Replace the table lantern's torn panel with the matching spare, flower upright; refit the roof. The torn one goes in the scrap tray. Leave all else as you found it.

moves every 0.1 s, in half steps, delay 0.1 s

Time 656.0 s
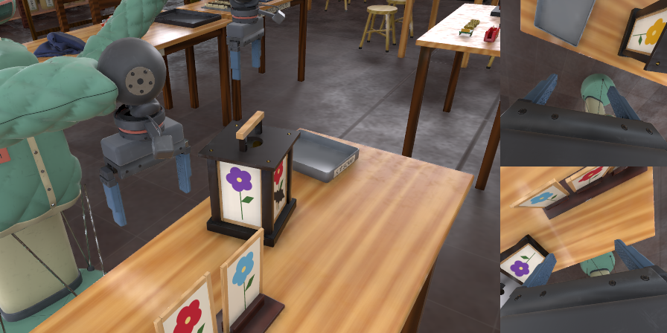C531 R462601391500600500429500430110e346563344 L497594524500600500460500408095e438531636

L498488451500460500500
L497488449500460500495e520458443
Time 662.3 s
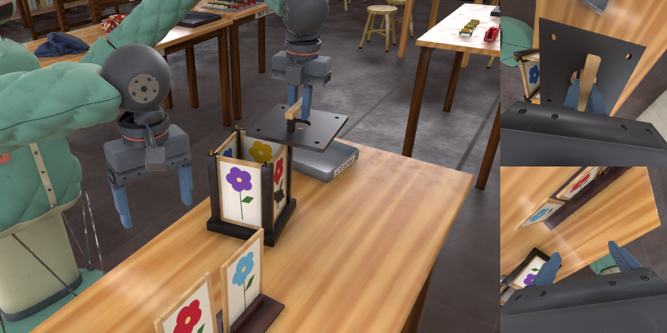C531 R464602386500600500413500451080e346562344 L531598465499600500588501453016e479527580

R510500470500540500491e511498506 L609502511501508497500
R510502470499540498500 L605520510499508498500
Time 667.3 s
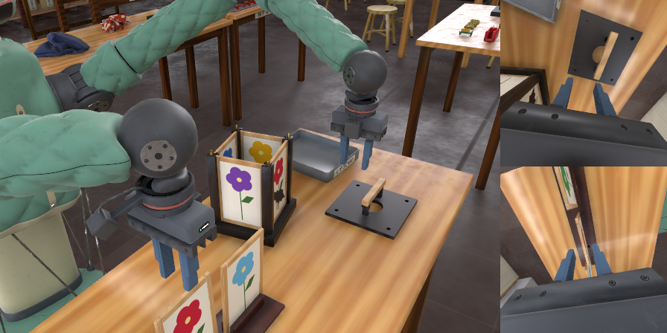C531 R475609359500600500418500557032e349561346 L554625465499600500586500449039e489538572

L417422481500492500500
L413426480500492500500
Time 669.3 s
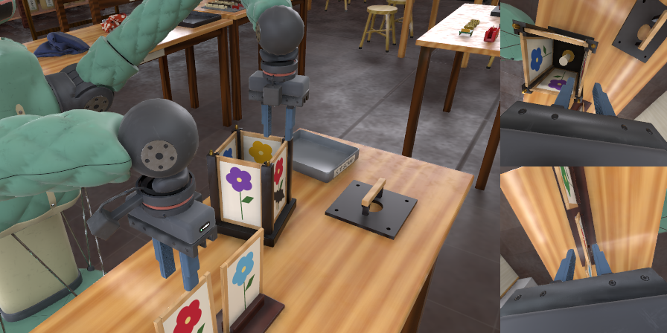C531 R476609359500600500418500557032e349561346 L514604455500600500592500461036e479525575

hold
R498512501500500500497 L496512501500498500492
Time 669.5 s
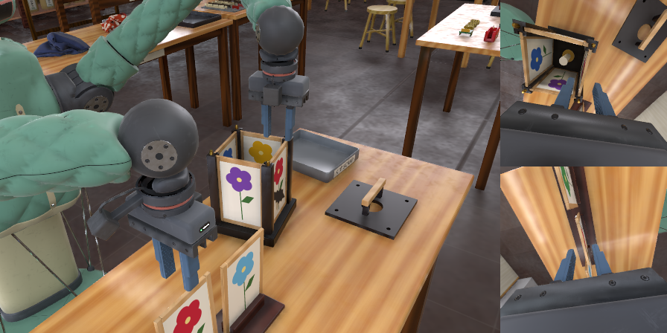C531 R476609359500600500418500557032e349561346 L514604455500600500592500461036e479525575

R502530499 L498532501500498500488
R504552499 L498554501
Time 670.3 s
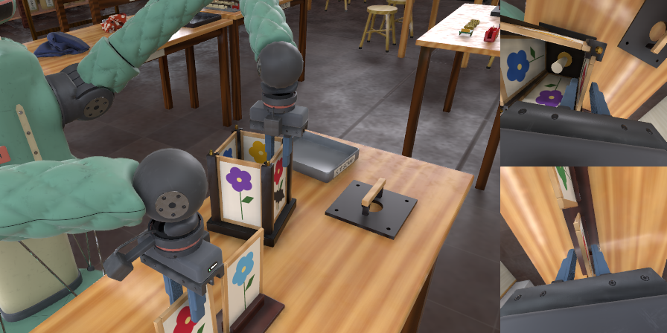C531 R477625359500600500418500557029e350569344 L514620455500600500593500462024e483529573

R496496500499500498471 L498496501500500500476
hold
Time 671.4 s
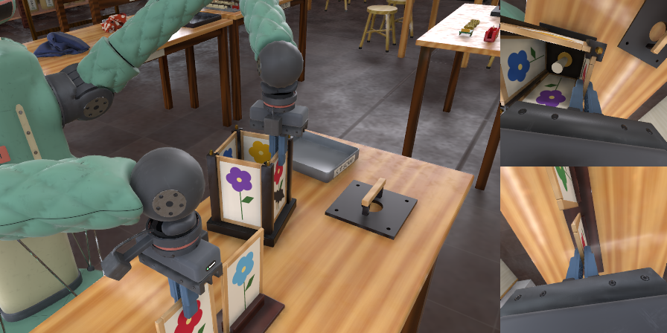C531 R477623359500600500418500557005e350567344 L514618455499600500593501462005e482528574

R496428501e515474518 L496420501e493490492
R496410501 L496402501e489486494
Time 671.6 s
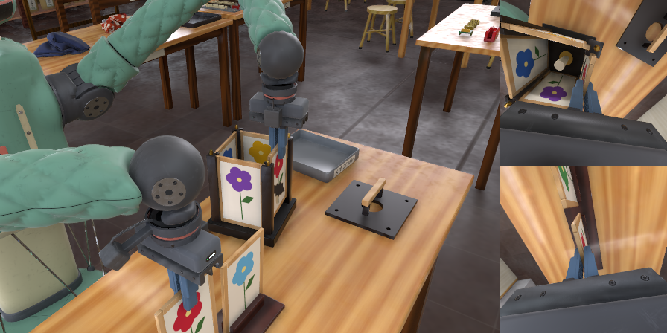C531 R477618359500600500418500557005e350564345 L514612455499600500593501462005e480526575

R498398501 L498392501e486480491
R497394499 L497386499e482474486
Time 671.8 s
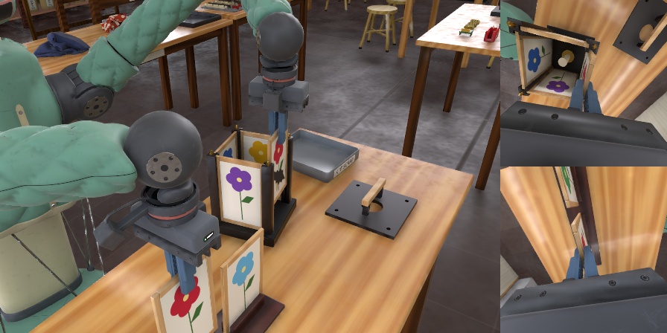C531 R477608359500600500418501557005e350559347 L514602455499600500593501462005e478524576

R496394500 L497388499e482474481
R497394499 L497392499e499494486
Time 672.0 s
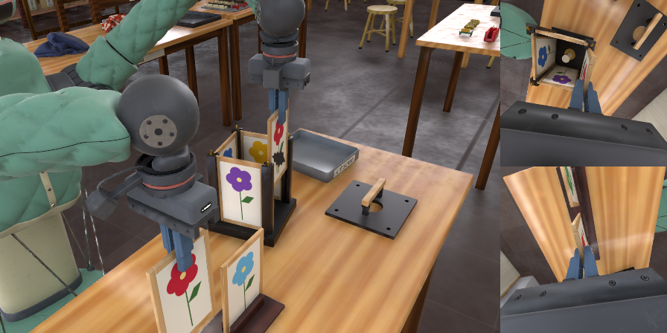C531 R477597359500600500418501557005e350555350 L514590455499600500593501462005e475521576

R497394499 L497400499e512508487
R498400501 L498426501e511508485
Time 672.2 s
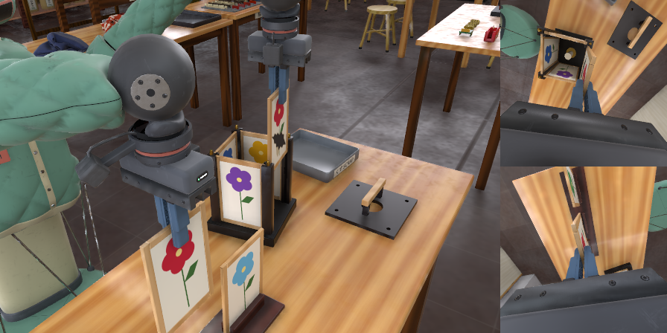C531 R477586359500600500418500557005e351550353 L514579455500600500593500462005e475521576

R498412501 L496452501e504498483
R496432501 L496472500e503496481
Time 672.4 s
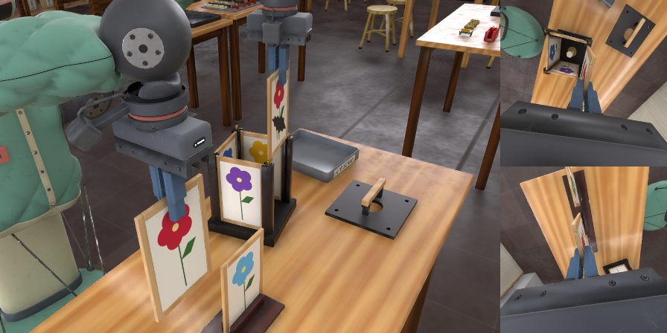C531 R477577359500600500418500557005e352547355 L514573455499600500593501462005e475521576

R493452498 L496486500
R495476498
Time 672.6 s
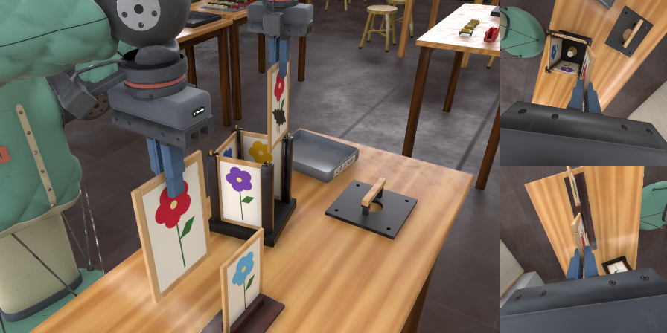C531 R477570359500600500418500557005e353545357 L514570455499600500593501462005e475520576

hold
hold
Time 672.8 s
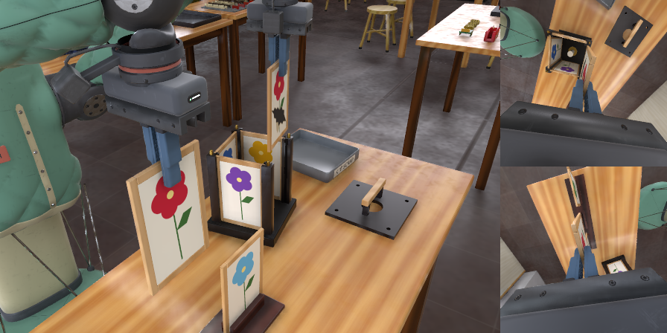C531 R477568359500600500418501557005e353544357 L514570455499600500593501462005e475520576

hold
hold
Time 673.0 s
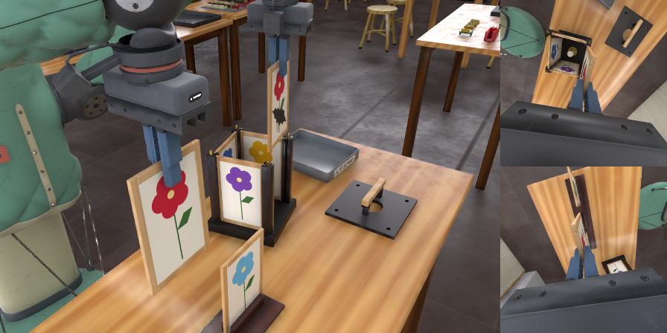C531 R477569359500600500418500557005e353544357 L514571455499600500593501462005e475520576

hold
hold
hold
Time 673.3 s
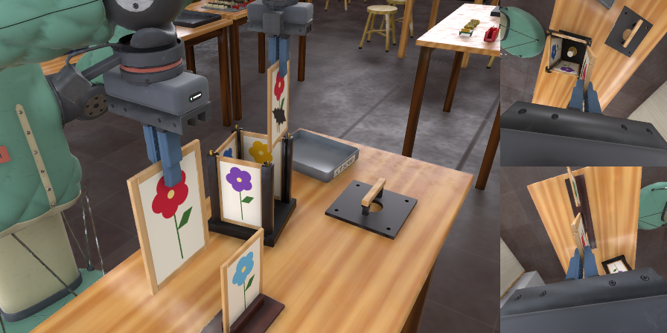C531 R477569359500600500418501557005e353544357 L514571455499600500593501462005e475520576

R502498516 L503496518501502502500
R510496537500498500500 L511494539502504506500
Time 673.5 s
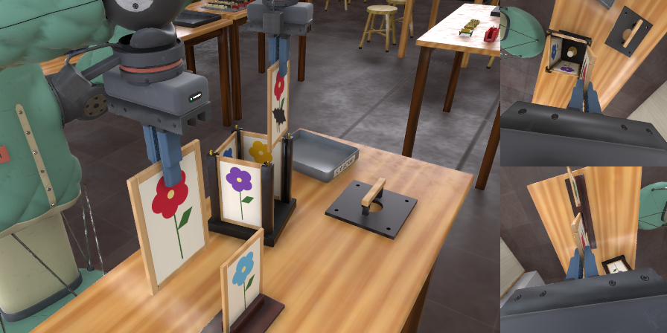C531 R477569360500600500418500557005e353544357 L514571456499600500592501462005e475521577

R523496564498496501500 L522490567504506511500
R530494583500494500500 L531490589508508516500
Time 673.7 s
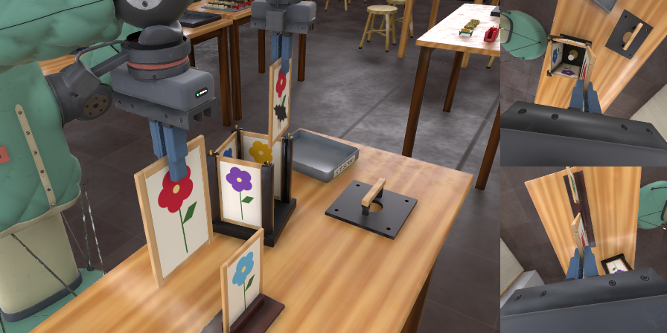C531 R479569366500600499417501556005e356543359 L516570462495600502591505460005e476523581

R535496594500494500500 L536494602510508520500e522542534
R536496598500494500500 L534504603512510519500e524546534
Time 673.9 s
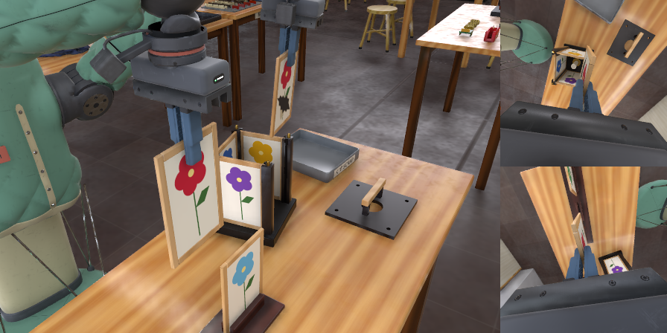C531 R483568376500600499416500554005e360543363 L521570473488599505590513457005e477528587

R537498599500494500500 L534520598512512519500e524548529
R534496598502494499500 L534540592512512521500e527550524
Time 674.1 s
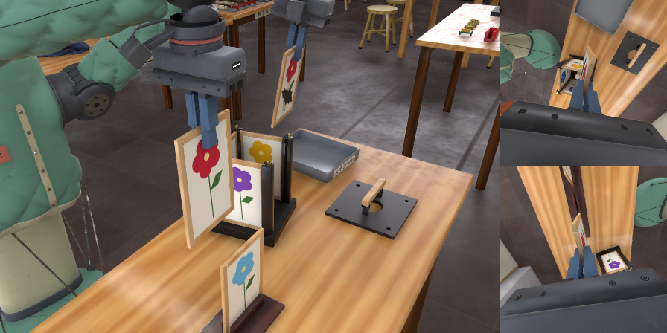C531 R488568386500600499415500552005e365542367 L524572483482598509587520454005e479533592

R534496598502494499500 L531560585512510521500e526546518
R537494599500494500500 L530570576514510518500e514524509
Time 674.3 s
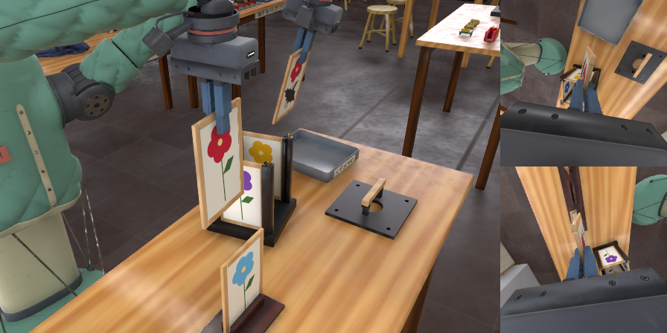C531 R491568396500600500413500550005e370541372 L528578492474596514583529452005e481538596

R538496601500494500500 L529574574513510516500e502502499
R536496602500494500500 L529576574513510516500e499494492
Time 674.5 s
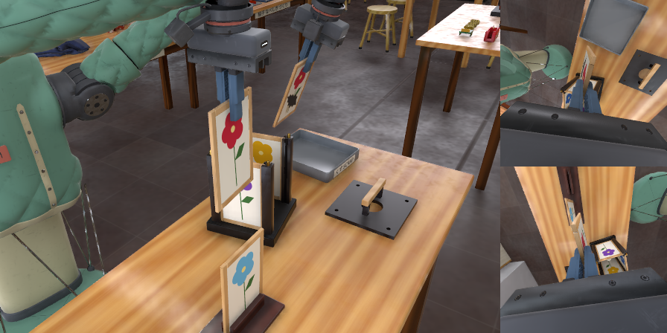C531 R496568407499600499412500548005e375540377 L532586500469593519579537451005e480538597

R534496598501494497500 L528574573513510516500e502490482
R536496602501492497500 L528576573513510516500e502486473
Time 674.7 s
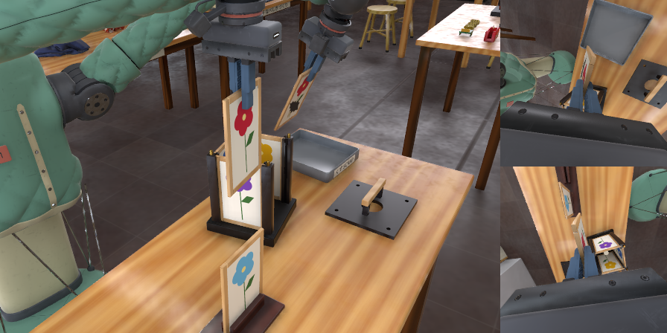C531 R500568418500600499411500546005e380540383 L535595508464590524574544450005e479537597

R537496599500494500500 L530574572513510516500e506486466
R538498601500494500500 L531576574513510516500e508484456
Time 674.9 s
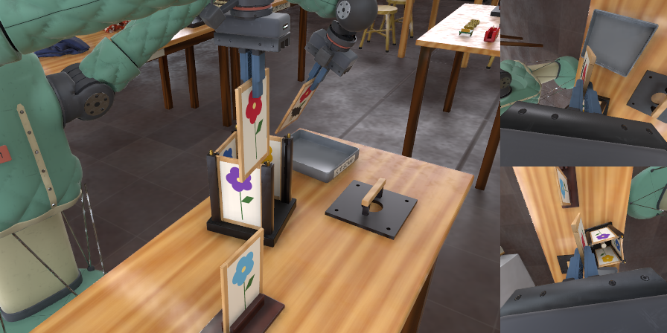C531 R504568429500600500410500544005e385540390 L538603516459586530570551449005e479536596

R537496599500494500500 L527578569512510515500e520504464
R534498598500492500500 L520582563511508513500e532528477
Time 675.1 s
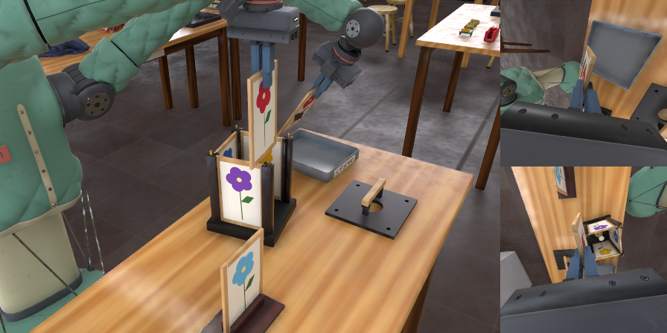C531 R508568439500600500409500542005e391540398 L541611523455582535565557449005e479535593

R530502587 L508586548507506508500e528524474
R525506570499496498500 L499582535506504504500e520508464
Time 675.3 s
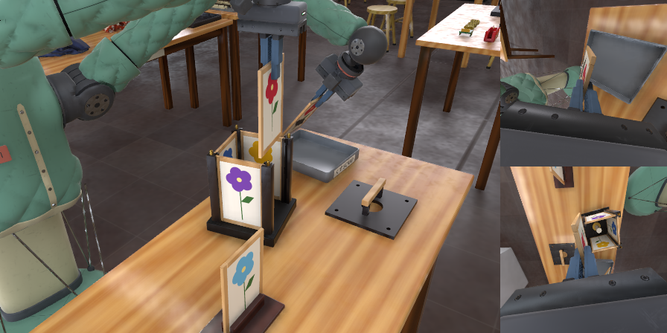C531 R512568449499600499408500540005e395540405 L543621529453579538561561449005e482537593

R512514542 L491562516e520508469
R502520516 L490542506500500500527e521518483
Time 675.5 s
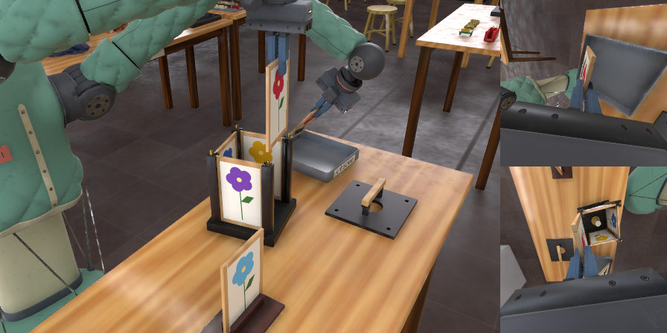C531 R514570454500600499408500539005e397541408 L543629531452578540560562450005e482537590

R498518505 L493520503e517518489
Le515514488
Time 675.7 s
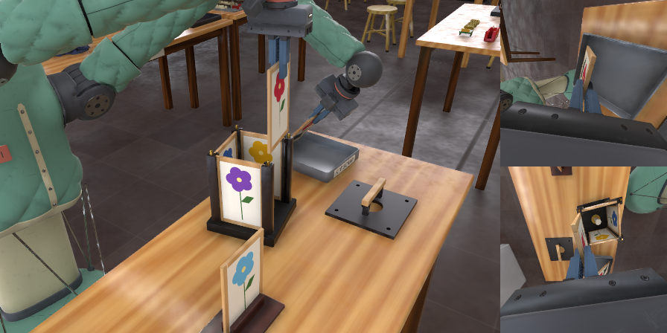C531 R514573454500600499408500539005e398542408 L542632531452579539560562450016e483537591

hold
L497498499
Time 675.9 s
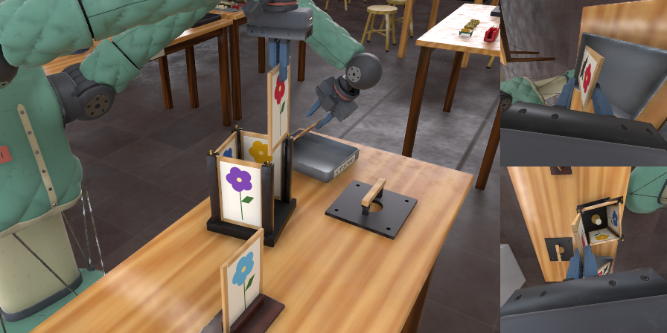C531 R514573455500600499408500539005e398542408 L542632531452579539561562450032e483537591

L503508492
L515522483
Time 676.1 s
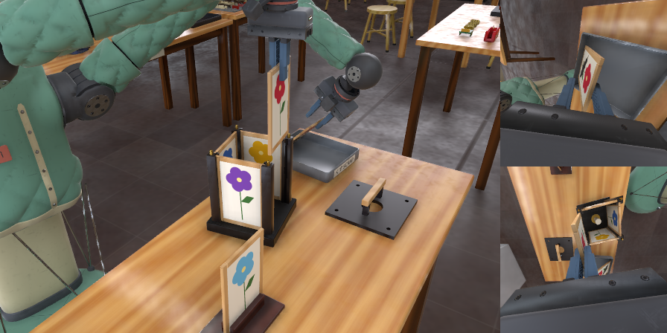C531 R514572455500600499408500539005e398542408 L543633531452579539561562450032e483538590

L527542475
L535560469
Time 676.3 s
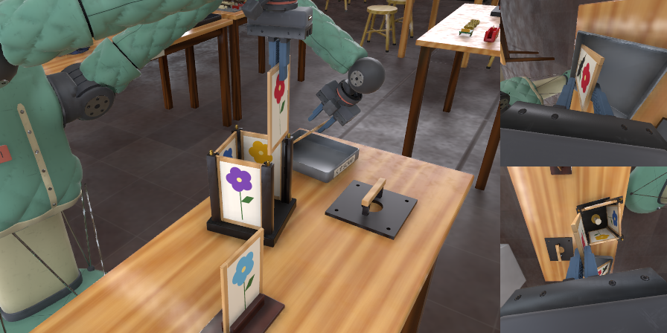C531 R514572455500600499408500539005e398542408 L545637528452579539560562450032e486540586

L535570469
L530568473
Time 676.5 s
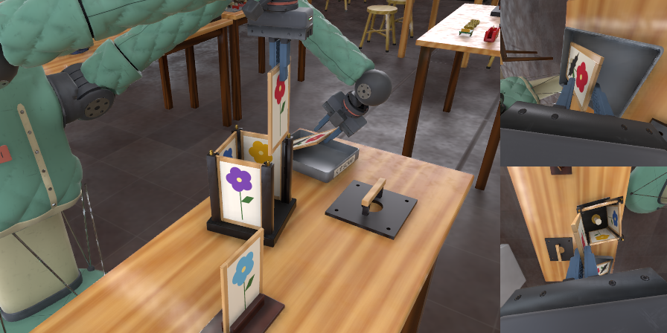C531 R514573454500600499408500539005e398542408 L550645525452578539560562450032e491544580

L520554479
L510534487
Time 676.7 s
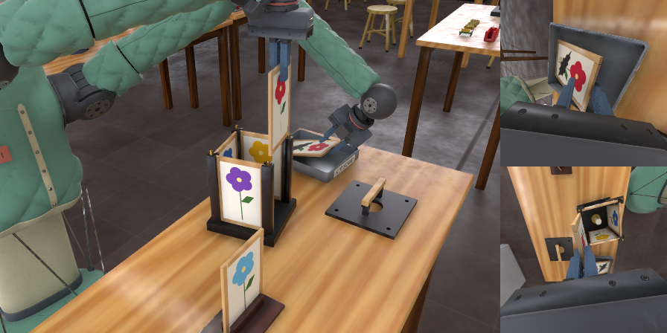C531 R514573455500600499408500539005e398542408 L552652523452578539560562450032e494547576

L502514495
hold
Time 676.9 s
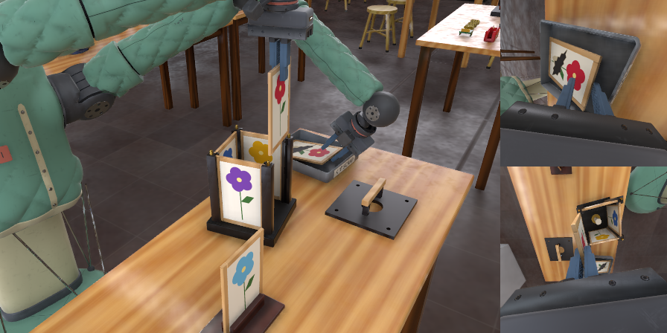C531 R514573455500600499408500539005e398541408 L553654522452579539560562450032e495548575

hold
L498496501
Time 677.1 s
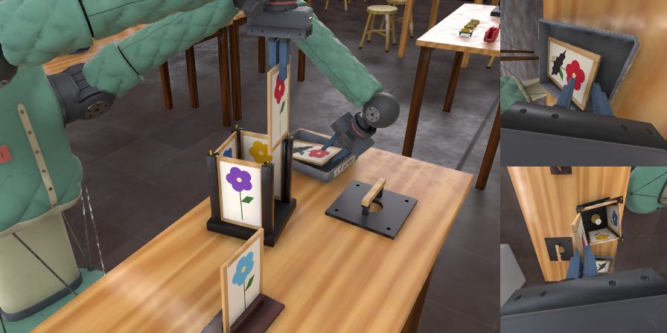C531 R514572455500600499408500539005e398541408 L553654522452579539561562450032e495548575

hold
hold
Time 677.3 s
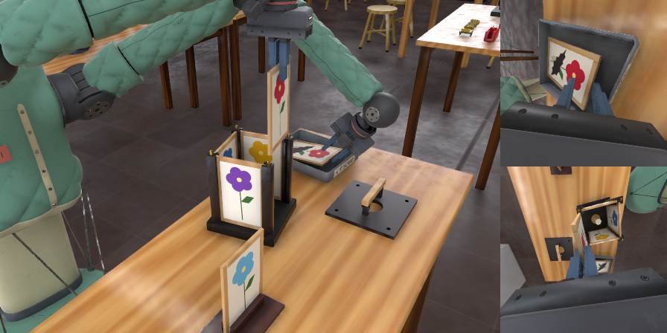C531 R514573455500600499408500539005e398542408 L553654522452579539560562450032e495549575

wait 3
R494496500
hold
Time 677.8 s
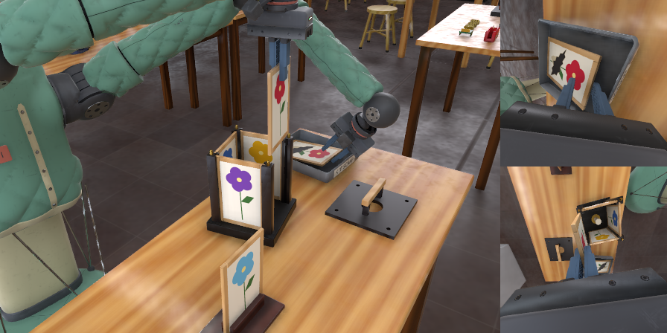C531 R514573455500600499408500539005e398542408 L553654522452579539561562450033e495548575

hold
R496496500
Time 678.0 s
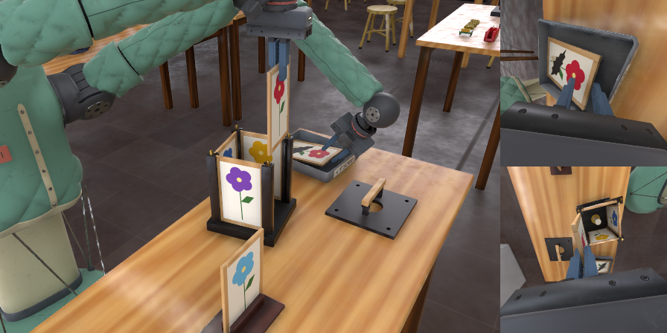C531 R514572455500600499408500539005e397541408 L553654522452579539561562450033e495548575

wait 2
R497506503500498500500
R496516506
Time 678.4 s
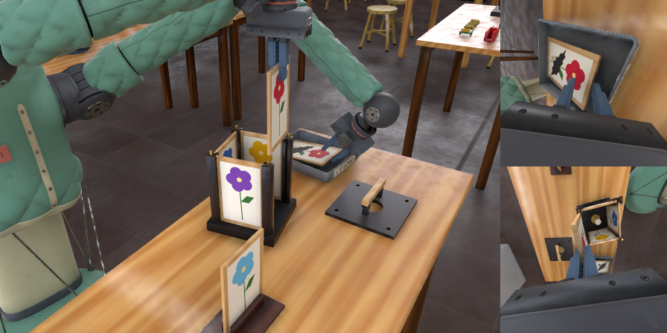C531 R514573455500600499408500539005e398542408 L553654522452579539561562450033e495548575

R495520504
R494516502
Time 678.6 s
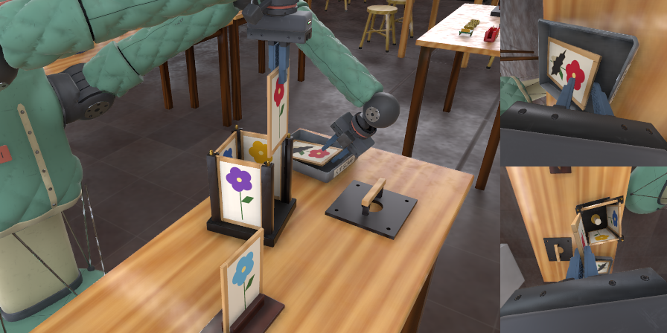C531 R514576455500600499408500538005e398543407 L553654522452579539561562450032e495549575

R496512500
R496510500
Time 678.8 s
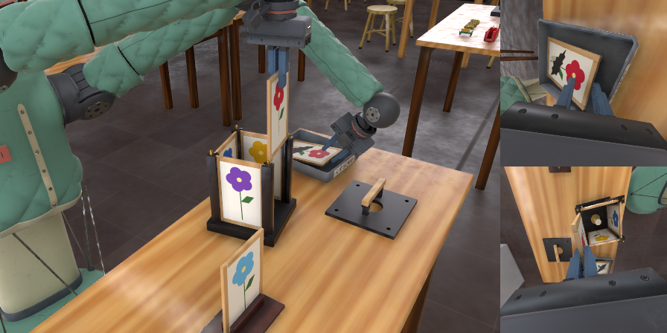C531 R514577456500600499408500538005e398543406 L553654522452579539561562450032e495548575

hold
hold
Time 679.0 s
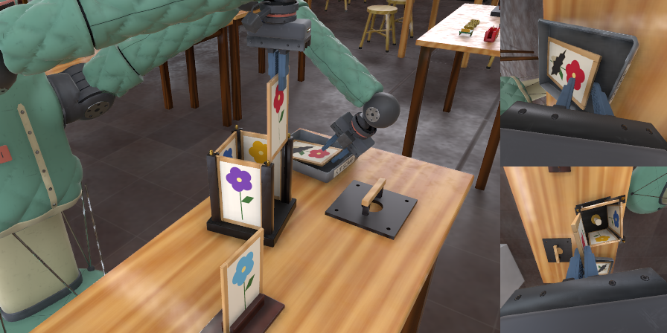C531 R514578455500600499408500538005e398544406 L553654522452579539561562450032e495548575

hold
R496514501 L504482494
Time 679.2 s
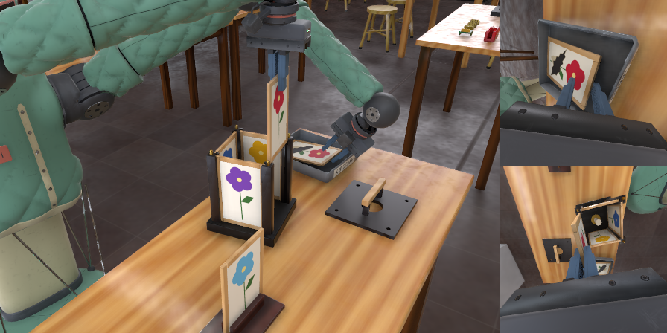C531 R514578455500600499408500538005e398544406 L553654522452579539561562450033e495548575

R496534500 L510466487
R497562499 L517450478499500498500
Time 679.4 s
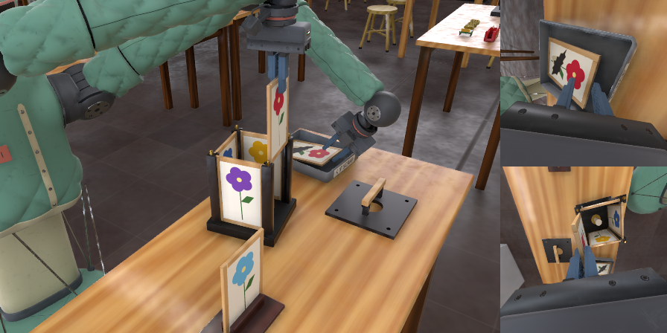C531 R514582456500600499408501538005e398545405 L555651521452579539561562450032e495548574

R497582497503500501500e519544488 L520440469498500494503
R496594500e521548488 L523438448491498488500
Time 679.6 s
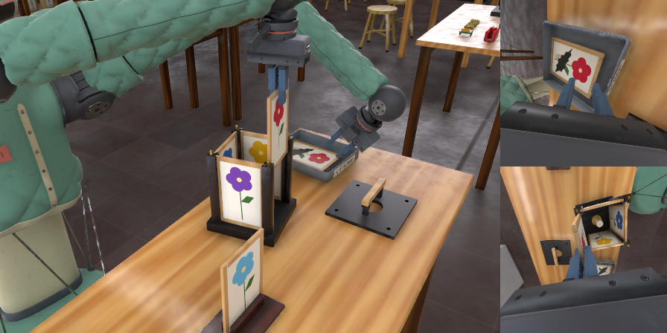C531 R514590455500600499408500538005e399548402 L557646518454580539561560449032e494546572

R496596500 L522444429484496481509
R496598501 L521462417479496474500
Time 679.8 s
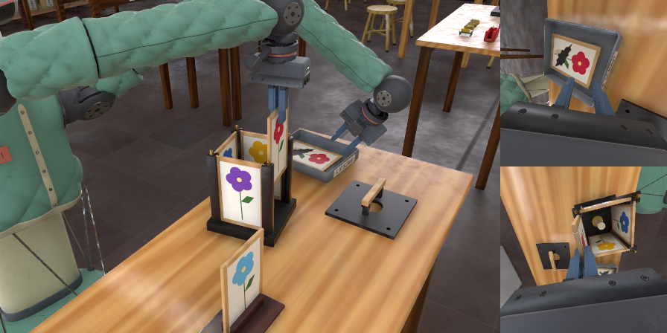C531 R514601455500600500408500538005e399552399 L560640511458584534566554447041e493544570

R496592501 L523480411478496472506
R496572501 L525492411478496472500e517522478
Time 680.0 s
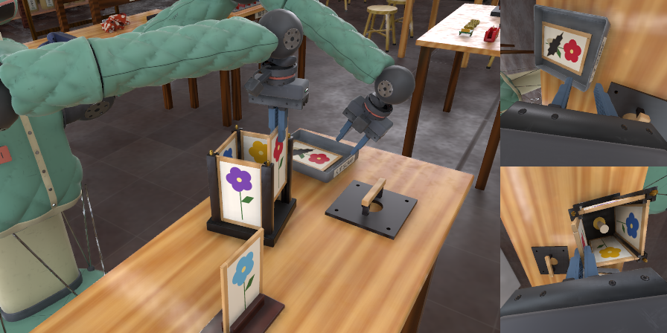C531 R514610455500600500408500538005e400556397 L562638502466590527571543444047e493542569

R496556500 L526496406478494470506e521530483
R496534500 L524498409476494473500
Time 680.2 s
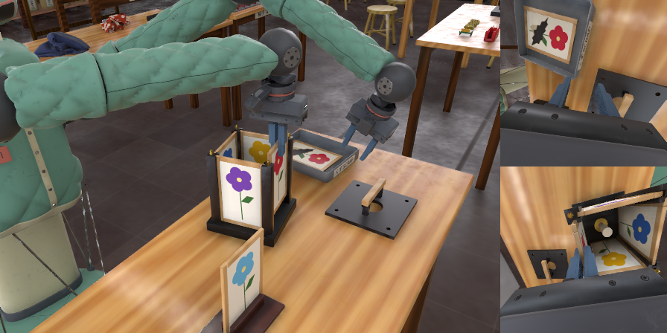C531 R514617455500600500408500538005e401559396 L566638492476595519576531443053e494544569

R496524500500500500525 L523498410478496472500
R496510500 L522498414480496471500
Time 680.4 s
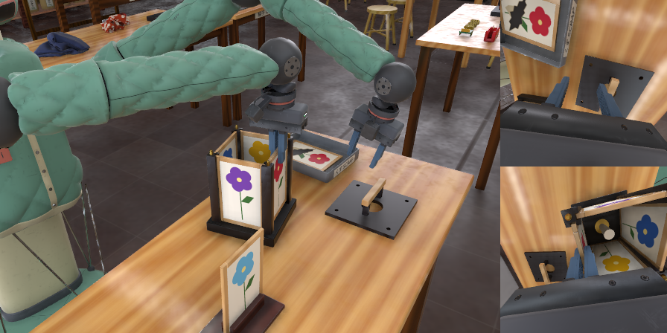C531 R514620455500600500408500538014e401560395 L569638483485598511579519442053e495544567

L521502421481496473500
L515502440484496481500
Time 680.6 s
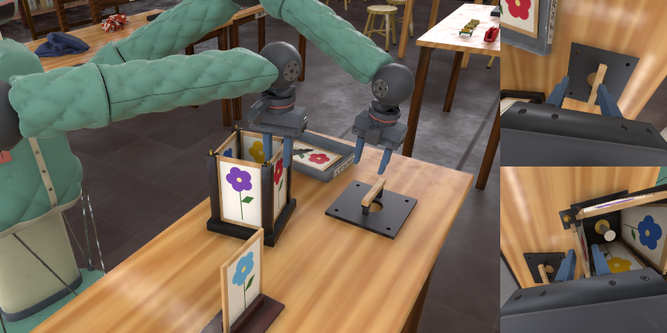C531 R514621455500600500408500538030e401561395 L571638474494600505582508443053e495543564

L510502464489498487500
L503498481
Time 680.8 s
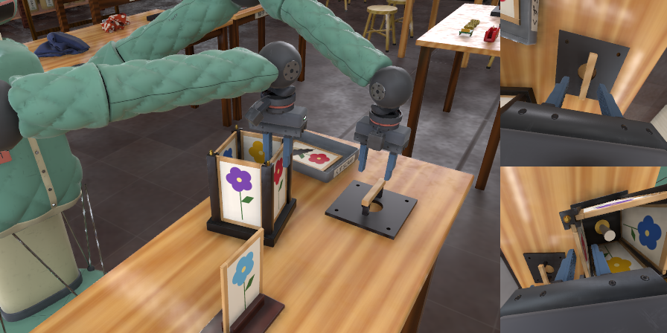C531 R514621455500600500408500538030e401561395 L572639470499600501582502443053e495543563

hold
hold
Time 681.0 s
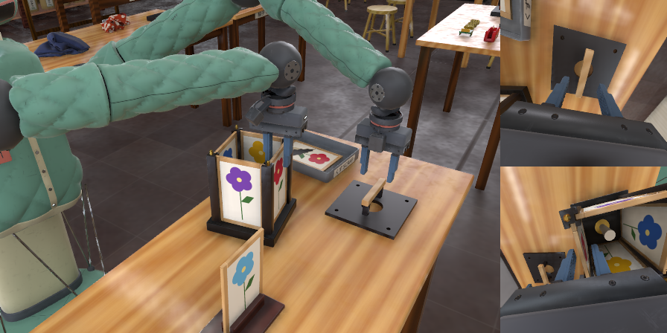C531 R514621455500600500408500538030e401561395 L573639469500600500582500443053e495543563

hold
hold
hold
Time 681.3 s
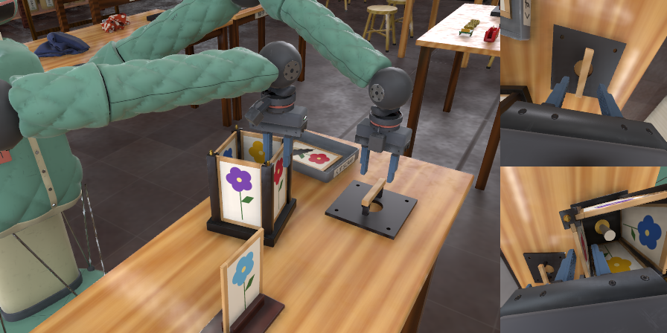C531 R514621455500600500408500538030e401561395 L573639469500600500582500443053e495543563

R498482501 L496516501502500499492
R498464501 L496536501501498497487
